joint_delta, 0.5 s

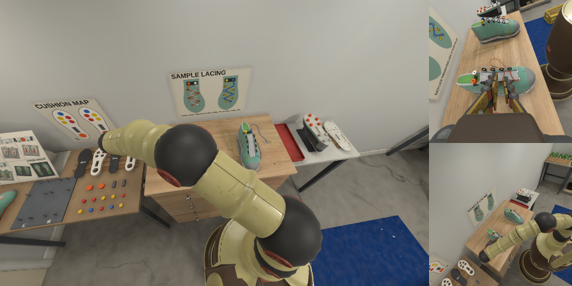R joints -51 14 42 70 -35 87 161, 468 294 1087, 18 -71 -68, -96 2 -26, 12. Torso joints 252. Camera 43 190 1733, 57 -10 -82, -16 -99 1

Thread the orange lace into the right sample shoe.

R494639470408485638578500
